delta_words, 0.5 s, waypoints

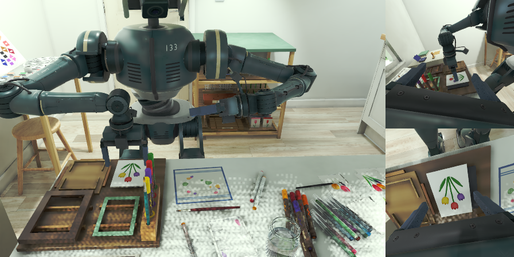R -210 535 765, 0 100 1, 100 0 5, 110. L 5 365 771, -99 15 -4, 3 45 89, 110. Base. Camera 601, 0 48 88, 100 0 0

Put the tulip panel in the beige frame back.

R right 5 down 35 away 1 tipaway 0 L right 0 B500500500
